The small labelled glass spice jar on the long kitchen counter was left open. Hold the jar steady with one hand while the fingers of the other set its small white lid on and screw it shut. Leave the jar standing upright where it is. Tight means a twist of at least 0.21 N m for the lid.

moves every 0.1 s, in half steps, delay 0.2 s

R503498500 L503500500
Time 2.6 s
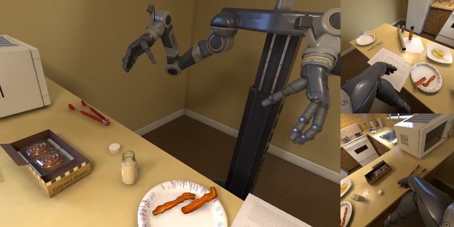C527 R468552451517568429404527503096t515488623i521606624m504606625r487607622l472604602e505572531 L564554354446584509477475594096t515512623i521394624m504394625r487393622l472396602e655527350

hold
Ri501500500r500489501l500498501
Ri502500500m501500500r500458494l502476507 L501498502
Rm502500500r502437467l506446496
Rm502500500r503452448l507440467
Ri501500500l505464455
Rl501491467
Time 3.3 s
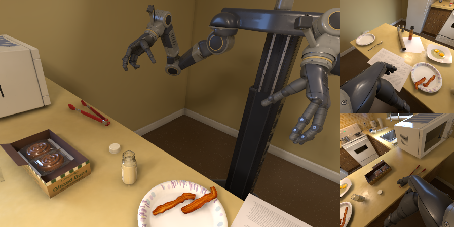C527 R468552451517568429404527503096t515488623i523606624m506606625r489542588l477547595e505572531 L564554354446584509477475594096t515512623i521394624m504394625r487393622l472396602e655527350

Rl500501486
Rt500501500i500499500m500499500r500500495l500501495 Lt500499500i500501500m500501500r500501500
R501502494502496503500t500509501i500488501m500491500l500501497 L497502502500502503500t500491501i500509501m500509500r500509500l500507504
R496506483505490507500t500511501i500485501m500488500 L485508503496502505500i500510501m500512500r500512500l500509505
R492510467509482509500t500514501i500487500m500488500 L468518503492504510500t500492501m500511500r500511500l501508504
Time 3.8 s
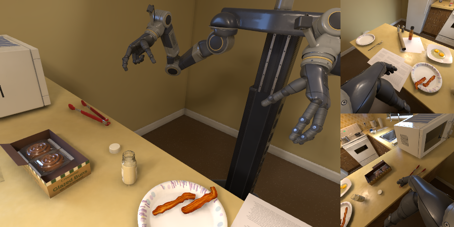C527 R468552450517569429403526502096t515491624i524601625m506603625r490540567l479539560e505572531 L563555354445583509477475594096t515509624i521398625m504397625r487396622l472397603e655528350

R488516452512476514500t500512500i500496500m500488500 L452526504490506514500t500494500i500505500m500505500r500505500
R486520441514474517500t500505500i500495500m500495500 L443532506491508516500t500495501i500502500m500500501r500502500
R485524437514474517500t500504500m500495500e481492484 L439534506491508516500t500488501i500506501m500502500e465526492
R486524439514472517500t500505500i500498500m500499500e472482471 L437534507491506516500t500499500i500501500m500501500e461526493
R486526441514472517500t500511500i500497500m500496500r500501498l501500498e470486465 L438534509490506517500e461530496
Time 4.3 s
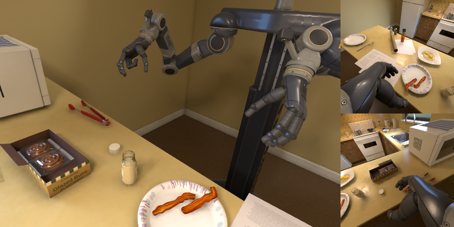C527 R463558435522580444403513480065t515507624i524586625m506587625r490540566l478539560e499568525 L547563355435576506487481597070t515494625i521409626m504407626r488407622l473405607e648534348

R486528439513474515500t500503500m500498500r500501500l501500500e472488463 L439536506490506517500t500505499e462534497
R486530439513474515500t500497500i501500500r500500501 L437536505490508517500e460536501
R488534440514472517500i500501500l500500501 L437536505490508517500e461538503
R487534443514472517500 L439536506491506516500e461536503
R489538446513474515500 L439536506491506516500e460538506
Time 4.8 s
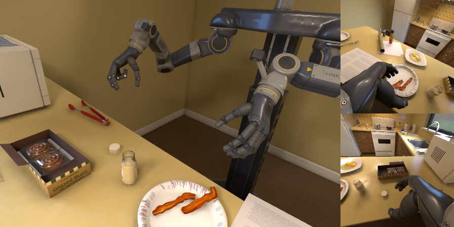C527 R459567421523589460409505458060t515509624i524585625m506585625r490540566l479539560e492564515 L530572356426567505495488599076t515498624i521408625m504408626r488407622l473405607e637543348

R491540448511474516500 L437536505490506517500e462542509
R491542448513474518500 L439538504490506517500e465546512
R492546450514474517500 L439540504490508517500e464544515
R492550454514472517500 L439540504490508517500e466556521
R493552459513472515500 L440540505491506516500e468578535
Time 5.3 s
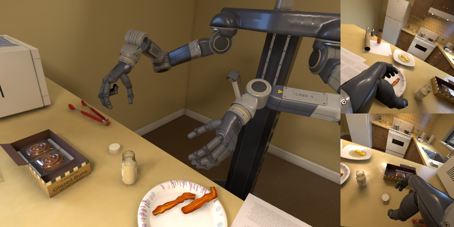C527 R456579407517596478423499436061t515509624i524585625m506585625r490540566l479539560e488562504 L512582358417555505504497600076t515499624i521408625m504408626r488407622l473405607e626554350

R496554463513474515500 L440540505493506517500e472590547
R497558468513474518500 L442542504491506519500e475588554
R499554474511474516500 L451540503490506517500e477576555
R499546481512476514500 L460534501490506514500e481562550
R501534487508482511500 L471526501494504512500e485546542
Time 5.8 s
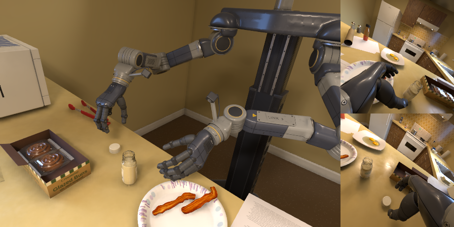C527 R453595397506600494442499418061t515509624i524585625m506585625r490540566l479539560e487562495 L495593359410542507511506599076t515499624i521408625m504408626r488407622l473405607e619575362

R503522493506488508500 L484518499e490532531
R503510498503494505500 L493510497498500504500
R503502500501498502500
hold
hold
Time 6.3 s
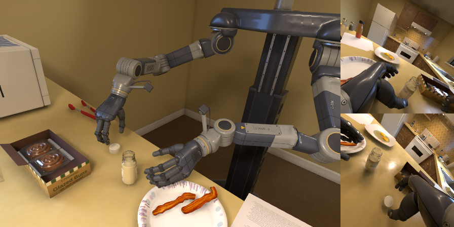C527 R453601395500600500451500413061t515509624i524585625m506585625r490540566l479539560e487562493 L490598359408538508513511599076t515499624i521408625m504408626r488407622l473405607e617583369

hold
hold
hold
R506496501 L506496501
hold
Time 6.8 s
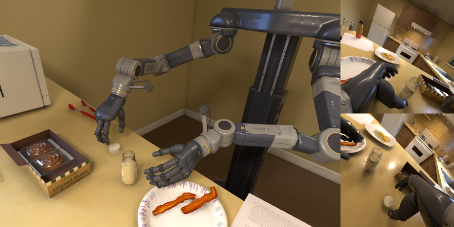C527 R453601395500600500451500413061t515509624i524585625m506585625r490540566l479539560e487562493 L490598359408538508513511599076t515499624i521408625m504408626r488407622l473405607e617583369

hold
hold
R503510500 L487502502e484506511
R502524503t500504500i500496500m500496500 L469508505t500495500i500504500m500504500r500504500l500504501e467510523
R502534503t500505500i500495500m500495500 L455514509t500488500i500512500m500512500r500512500l500511502e455508526
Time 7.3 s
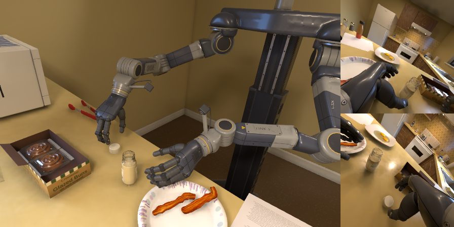C527 R453602395500600500451500413061t515509624i524585625m506585625r490540566l479539560e487563493 L488598359408537508513511599075t515498624i521408625m504408626r488407622l473406607e616583370

R502538503t500505500i500495500m500495500 L451516510t500498500i500501500m500500499r500506500l500505502e450506530
R504534502t500504500i500496500m500495500 L456514506t500490500i500504500m500502499r500506500l500504500e452500526
R504528502i500498500m500498500 L466510504t500498500i500503500m500504500r500503500l500504500e462498522
R504518502t501511499i500495500m500495499r500500498l500500498 L478506503t500496500m500505500e472502519
R504510499t500502500i500498500m500498500r500500499l500499500 L488504504i500503500m500505500r500502500e481502515
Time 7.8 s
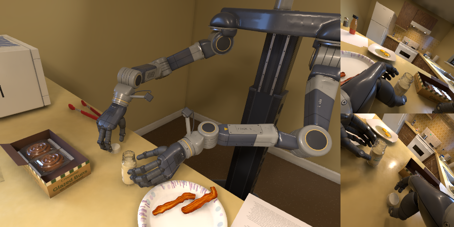C527 R453612396500600500451500413048t515515624i524578625m506578625r490540566l479539560e489567493 L475602361408538508513511599056t515488624i521417626m504416625r488418622l473417609e604585377

R503504500i501500500m501500500l500500501 L496500501t500491499i500505500m500501500
R503500500i500502500m500502500r500500501l500500501 Lt500499500i500501500m500502500
Ri500501500
Rt500504500i500495500m500496500 Lt500498500i500504500m500504500r500504500l500503500
Rt500505500i500495500 Lt500496500m500505500r500505500l500504500
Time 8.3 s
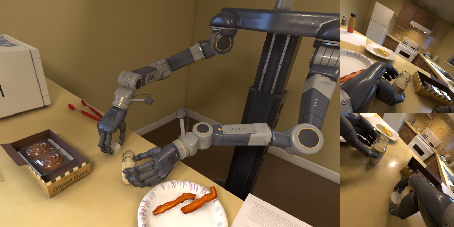C527 R453613396500600500451500413045t515517624i524577625m506577625r490540566l479539560e490568493 L474603361408538508513511599050t515485624i521420626m504420625r488419622l473417609e602585379

Rt500505500i500495500m500495500 Lt500496500i500505500m500505500r500505500l500504500
Rt500505500i500495500m500495500 Lt500496500i500506500m500505500r500505500l500504500
Rt500501500m500495500 Li500501500m500505500r500505500l500504500
Rt500506498m500498499 Lt500501500m500505500r500505500l500504500
Rt501518495i499493498m500494497r500500497l501500498 Lm500502500r500505500l500504500
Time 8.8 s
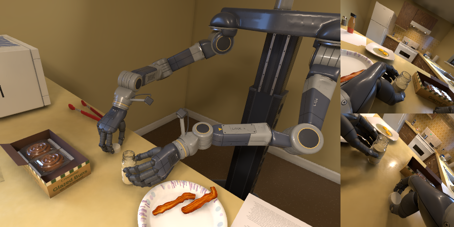C527 R453613396500600500451500413034t515521625i524570626m506571626r490540566l479539560e489568493 L474603361408538508513511599040t515481624i521425626m504427625r488428622l473424609e602585379

Rt502528492i498489497m500490496 Lt501488498i500508499m500502499l500505500
Rt502524493r500500497l501500497 Lt502475494i500514497m500504498l500504500
Rt503524493i498487496m499488496r500500497 Lt502468490i499518495m500507497
Rt503523494i499488497r500500497l501500497 Lt502470491m500508498
Rt502522494r500500497 Li499519495m500510497r500502500l500502500
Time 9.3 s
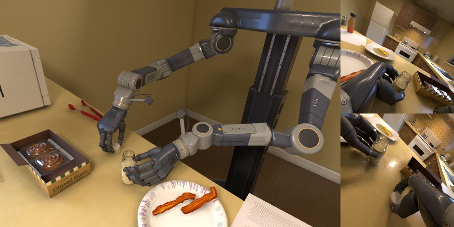C527 R453613396500600500451500413031t515524624i524570625m506571625r490540562l479539557e489568493 L474603361408538508513511599036t515478624i521426625m504428625r488432622l472430609e602585379

Rt502522494i499489497m500490497r500500497l500500498 L504500499i500520495
Rt502520495i498490498l500500498 Lr500504499l500501500
Rt502519495i498491498m500491498r499501498l500501498
Rt502518496
Rt501517496r500501499l500501499
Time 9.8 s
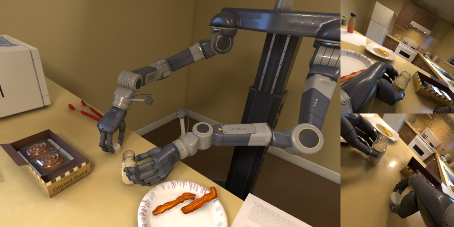C527 R453613396500600500451500413031t515524624i524570625m506571625r490540558l479539553e489568493 L474603361408537508513511599036t515478624i521426625m504428625r487433622l472432609e602585379

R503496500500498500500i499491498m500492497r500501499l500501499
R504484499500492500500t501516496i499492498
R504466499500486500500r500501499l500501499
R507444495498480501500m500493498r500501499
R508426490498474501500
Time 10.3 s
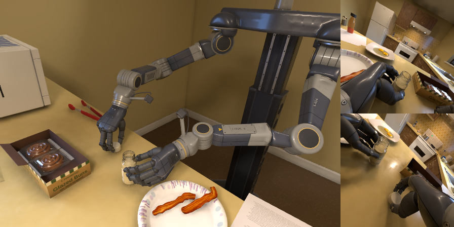C527 R453608396500600500458500409032t515524624i524570625m506571625r490542557l478541551e489566493 L474603361408538508513511599036t516478624i521426625m504428625r487434621l472432609e602585379

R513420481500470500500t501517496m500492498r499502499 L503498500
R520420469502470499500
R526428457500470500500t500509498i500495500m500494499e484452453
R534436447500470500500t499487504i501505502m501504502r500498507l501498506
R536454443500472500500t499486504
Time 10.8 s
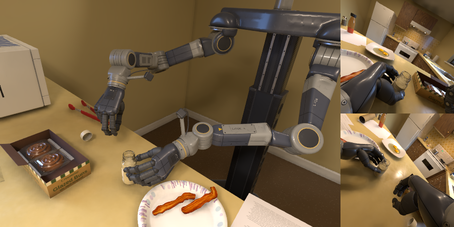C527 R457589389500600500482500402007t516540620i523561624m506563623r490543556l478542551e484556486 L474603361408538508513511599036t516478624i521427625m504428625r487434621l472432609e602585379

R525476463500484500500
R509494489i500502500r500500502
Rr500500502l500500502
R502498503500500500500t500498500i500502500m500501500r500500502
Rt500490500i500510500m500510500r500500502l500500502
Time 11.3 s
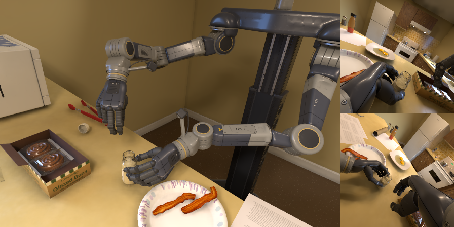C527 R462583381500600500495500400026t515526624i524567625m507568625r490541563l479539558e484551478 L474603361408538508513511599036t516478624i521427625m504428625r487434621l472432609e602585379

R504498499t500482500i500517500m500517500 L503498500
Rt500485500r500499501
Rr500499501 Lt501470490
hold
hold
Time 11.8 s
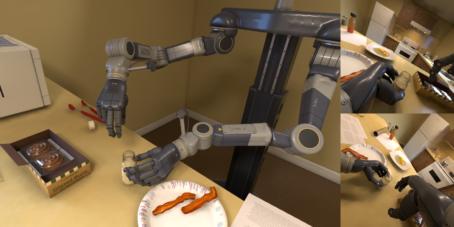C527 R462583381500600500495500400061t515509625i524585625m507585625r490540566l478539560e484551478 L474603361408538508513511599036t515478624i521427625m504428625r487434621l472432609e602585379

hold
hold
hold
hold
hold
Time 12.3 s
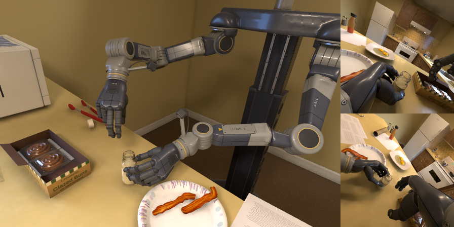C527 R462583381500600500495500400062t515508624i524585625m507585625r490540566l479539560e484551478 L474603361408538508513511599036t515478624i521427625m504428625r487434621l472432609e602585379

hold
R503498500
hold
hold
hold
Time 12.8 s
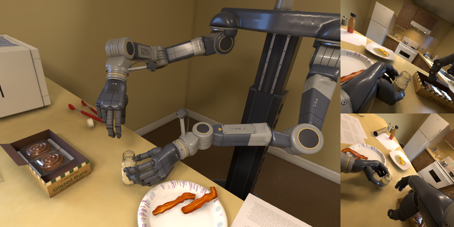C527 R462583381500600500495500400062t515508624i524585625m507585625r490540566l479539560e484551478 L474603361408538508513511599036t515478624i521427625m504428625r487434621l472432609e602585379

Lt500471491r501503499
hold
hold
R496498508500512500500
R490496517500528500500
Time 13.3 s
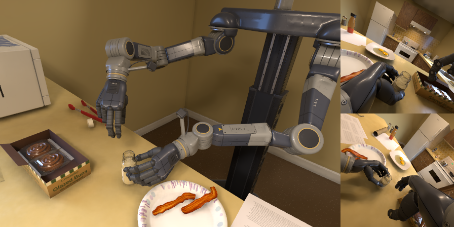C527 R462583381500600500495500400062t515508624i524585625m507585625r490540566l479539560e484551478 L474603361408538508513511599036t515478624i521427625m504428625r488433621l472432609e602585379

R481494528501542502500
R475494537501552502500
R471494542501556502500
R468496545501556502500e495490528
R467496543500556500500
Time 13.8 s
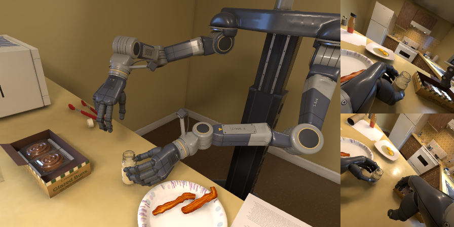C527 R455582389500600501456501410062t515508624i524585625m507585625r490540566l479539560e483551486 L474603361408538508513511599036t515478624i521427625m504428625r488433621l472432609e602585379

R467494543502556499500
R467496543503556500500
R467498543501556502500
R468500545501556502500e497488500
R468500545503556500500
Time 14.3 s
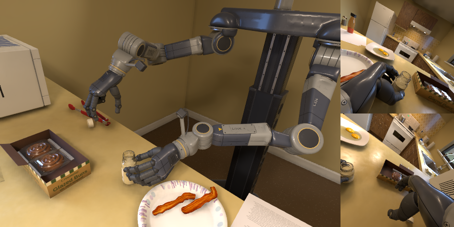C527 R445581401500600501416501446062t515508624i524585625m507585625r490540566l479539560e482550490 L474603361408538508513511599036t515478624i521427625m504428625r488433621l472432609e602585379

R467500543503556500500
R468502542501556502500
R467504543501556502500
R467506543503556500500e500490478
R467508543503556500500e499488474
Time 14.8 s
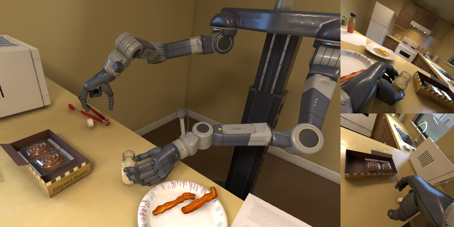C527 R434583415501600502400501502062t515508624i524585625m507585625r490540566l479539560e482548488 L474603361408538508513511599036t515478624i521427625m504428625r488433621l472432609e602585379

R467510543501556502500e501492473
R468514542501556502500
R469516539503556500500
R470522538503556500500
R472526534501554502500
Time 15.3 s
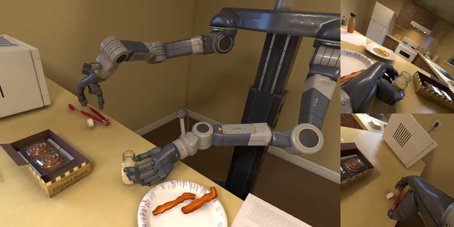C527 R425587425502600502413501549062t515508624i524585625m507585625r490540566l479539560e482546481 L474603361408538508513511599036t515478624i521427625m504428625r488433621l472432609e602585379

R478528528501550502500
R485524520501544502500
R491518511501532502500
R497512507500520500500
R501504504500510500500
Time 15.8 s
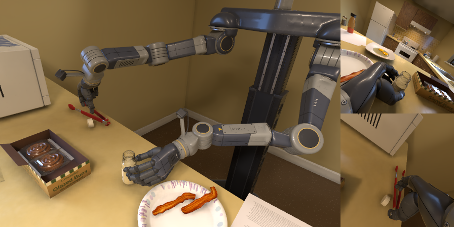C527 R419594432503600502442500581062t515508624i524585625m507585625r490540566l479539560e485545468 L474603361408538508513511599036t515478624i521427625m504428625r488433621l472432609e602585379

hold
hold
hold
hold
hold
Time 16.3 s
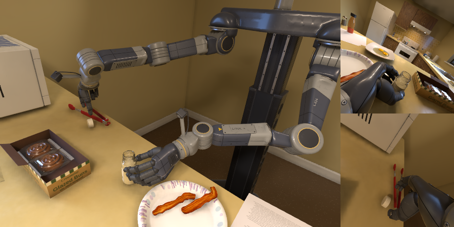C527 R418595432503600502446500584062t515508624i524585625m507585625r490540566l479539560e486544466 L474603361408538508513511599036t515478624i521427625m504428625r488433621l472432609e602585379

R506498501
hold
R506498501
hold
hold
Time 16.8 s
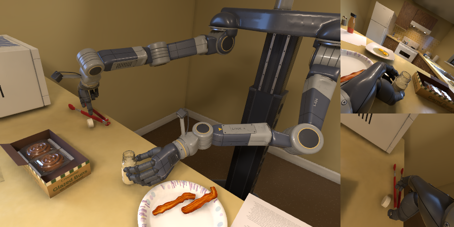C527 R418595432503600502445500584062t515508624i524585625m507585625r490540566l479539560e486544466 L474603361408538508513511599036t515478624i521427625m504428625r488433621l472432609e602585379

R506514501t500505500i500496500m500496500
R507532503i500495500m500495500
R507546503t500505500i500495500m500495500
R506550501i500499500m500499500
R506544501t500508500i500497500m499497500r500500498l500500499
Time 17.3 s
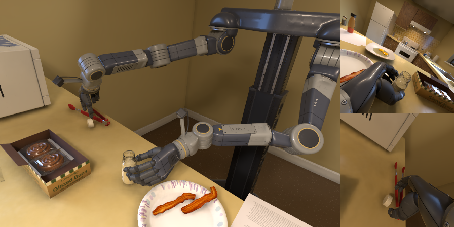C527 R419601432503600502446500584052t515513624i524580625m507580625r490540566l479539560e487548466 L474603361408538508513511599036t515478624i521427625m504428625r488433621l472432609e602585379

R506534501t500501500i500499500m500499500r501500500l500499500
R506524501t500505499i500496499m500496499r500500499l500500499
R503516500t500497500i500501500m500501500r500500501l501500501
Ri500501500m500501500
Rt500497500
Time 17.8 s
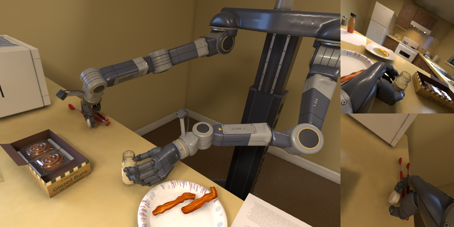C527 R419611432503600502446500584044t515518624i524577625m506577625r490540565l479539559e489551464 L474603361408538508513511599036t515478624i521427625m504428625r488433621l472432609e602585379

hold
Rt500509500i500492500m500492500
Rt500503500i500499500m500499500
Rt500508499i500497500m500497500r500500498l500500498
R506498501t500504500i500496500m500495500r499500500l500500499
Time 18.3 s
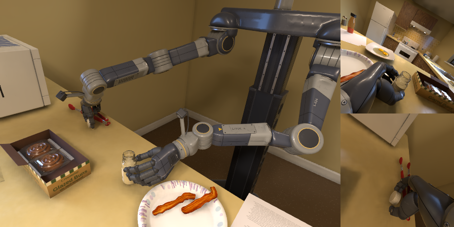C527 R419611432503600502446500584039t515520624i524574625m506574625r490540566l479539560e489551464 L474603361408538508513511599036t515478624i521427625m504428625r488433621l472432609e602585379

Ri500496500m500495500r500500501
Rt500499500i500501500m499500500r500500501l500500501
Rt500506499i500499500m500499500r500500499l501500500
Rt501511498i499496500m500496499r500500497l500500498
Rt501514497i499493499m500494498
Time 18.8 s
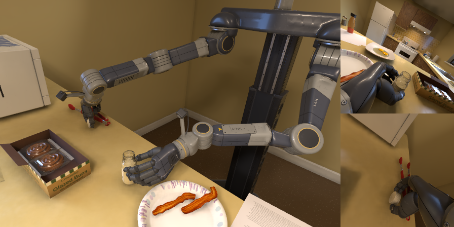C527 R419611432503600502446500584036t515522624i524574625m506573625r490540566l479539559e489551464 L474603361408538508513511599036t515478624i521427625m504428625r488433621l472432609e602585379

Rt501512498r500500497l501500497
Rt501513497i499491498m500492498r500500497
Rr500500497l501501498 Lt501471491m501510497r499503499
Ri500492499r500500497l500500498
Rl500500498
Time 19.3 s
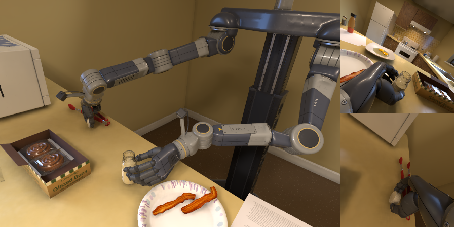C527 R419611432503600502446500584034t515524624i523572625m506572625r490540561l479540555e489551464 L474603361408538508513511599036t515478624i521427625m504428625r487434621l472432609e602585379

Rt501514497i499493499r500501497l500500498
hold
hold
R506486501495494503500r500501499l500501499e489500530
R509472499489488508500
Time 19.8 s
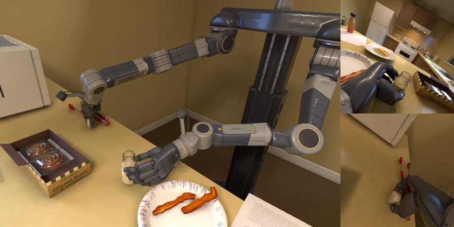C527 R419610432503600501445500584034t515523624i523572626m507572625r490541558l479540553e489551464 L474603361408538508513511599036t515478624i521427625m504428625r487434621l472432609e602585379

R519462492482482510500
R530458479478478513500r499501499l500501499
R539460465476476514500
R545470456476476514500
R549478451476476514500e504522537
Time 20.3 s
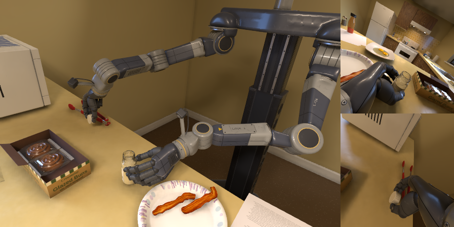C527 R424602427494599485431507572034t515523624i523572626m507572625r490542556l478542551e485556483 L474603361408538508513511599036t515478624i521427625m504428625r487434621l472432609e602585379

R549488451476476514500e507524531
R549496451476476514500e512530528
R548500450476474514500e514534524
R549506451476474514500e518536522
R549512451476476514500e521538520
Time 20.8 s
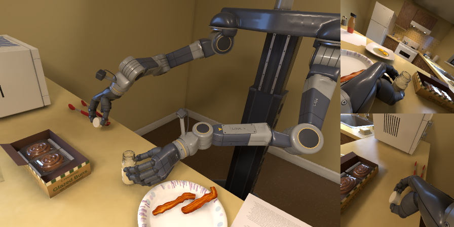C527 R437599412486591460415510552034t515523624i523572626m507572625r490542556l478542551e487564493 L474603361408538508513511599036t515478624i521427625m504428625r487434621l472432609e602585379

R547518452476476514500e524540520
R544524455476476514500e527542521
R537530462474476516500e530542525
R529534472474476516500
R520534483478478513500
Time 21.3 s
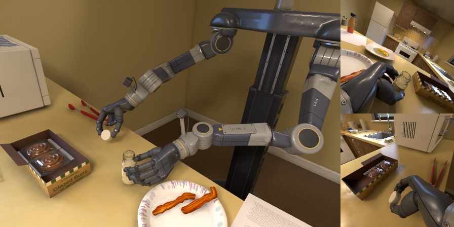C527 R449605397487575436404506527034t515523624i523572626m507572625r490542556l478542551e494575499 L474603361408538508513511599036t515478624i521427625m504428625r487434621l472432609e602585379

R511530492482480513500
R505522497485486510500
R504514499489490505500
R503508500
hold
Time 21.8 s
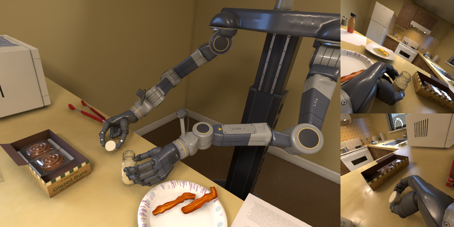C527 R451611395491565424401500512034t515523624i523572626m507572625r490542556l478542551e503583506 L474603361408538508513511599036t515478624i521427625m504428625r487434621l472432609e602585379

R503498500
Lr501502500
Rt500511498i500495499m500495499r500501500
Rt500504500i500498500m500498500
Rt500499500i500501500m500501500r500499500
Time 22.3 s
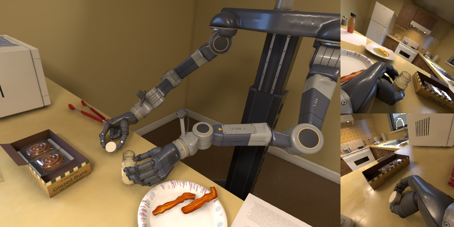C527 R451611395491564424401500512034t515523624i524572626m507572625r490543556l478542551e503583507 L474603361408538508513511599036t515478624i521427625m504428625r487434621l472432609e602585379

Rt500498500i500502500m500502500r500499500
Rt500497500i500504500m500503500
Rt500496500i500504500m500504500
Rt500488500i500511500m500511500r500500503l500499504
Rr500499504l500499503
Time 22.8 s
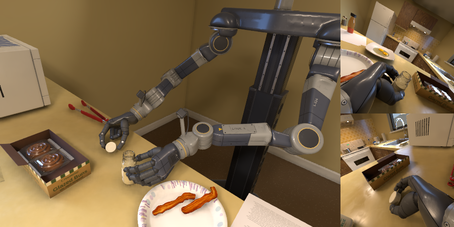C527 R451611395491564424401500512044t515518625i524577626m507577626r490542556l478542551e503583506 L474603361408538508513511599036t515478624i521427625m504428625r487434621l472432609e602585379

Rr500499507l501498505
Rl500499503
Rr500500504l500500503
Rl500500502
Rr500500502
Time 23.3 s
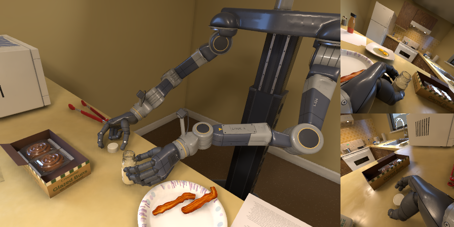C527 R451611395491564424401500512061t515509624i524585626m507585626r490540564l478540557e503583506 L474603361408538508513511599036t515478624i521427625m504428625r487434621l472432609e602585379

Rl501500501
Rl501500501
hold
R503498500501498502500
R503494500507494503500
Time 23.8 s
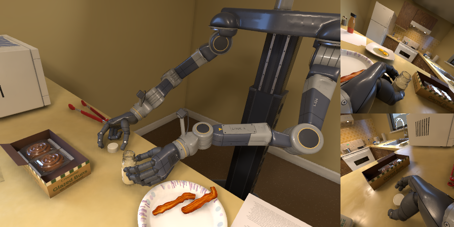C527 R451611395491564424401500512062t515509624i524586626m507585626r490540566l479540559e503583506 L474603361408538508513511599036t515478624i521427625m504428625r487434621l472432609e602585379

R500488500512490504500
R502484499517482507500e460452501
R503484498523476508500
R500484497526476509500
R500484497526476509500
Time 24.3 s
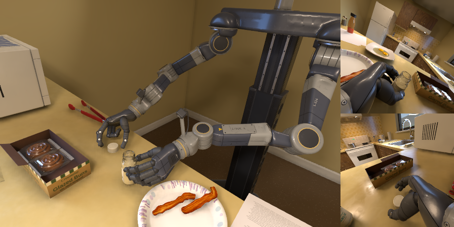C527 R451609395498575434400494496062t515509624i524586626m507585626r490541566l479539559e495574507 L474603361408538508513511599036t515478624i521427625m504428625r487434621l472432609e602585379

R502482496526476509500
R502482499526476509500
R502484499527474508500
R500484497527474508500e472432478
R502484496526476509500e477436477
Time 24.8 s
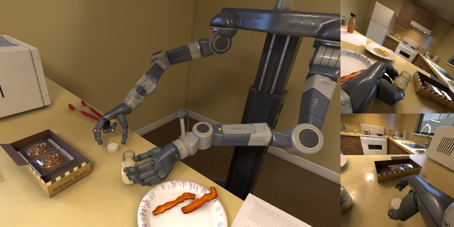C527 R451606395504588453404490473062t515509624i524586626m507585626r490540566l479539559e486557505 L474603361408538508513511599036t515478624i521427625m504428625r487434621l472432609e602585379

R503484498526476509500e482444474
R503484498526476509500e486450473
R503484498526476509500e489454471
R504486499525476507500e492460471
R504488502525476507500e494462475
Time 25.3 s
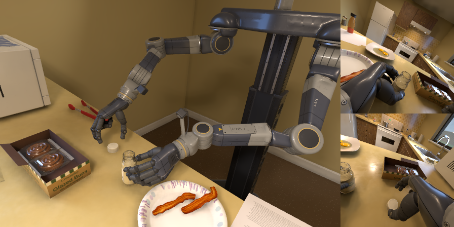C527 R451602395504597477414492450062t515509624i524586626m507585626r490540566l479539559e481542498 L474603361408538508513511599036t515478624i521427625m504428625r487434621l472432609e602585379

R504492502523476508500
R504496502520480508500
R506498501516486506500
R504500502509492503500
R503500500504496502500
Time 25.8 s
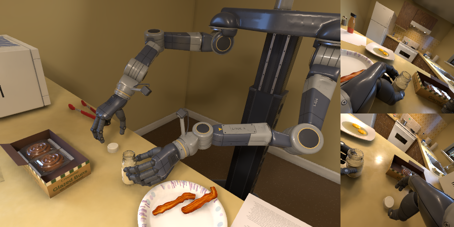C527 R451601396500600498426499433062t515509624i524586626m507585626r490540566l479539559e480535493 L474603361408538508513511599036t515478624i521427625m505428625r487434621l472432609e602585379

R503498500
hold
hold
R504510502500496500500
R504522502500490500500t500504500i500497500m500496500
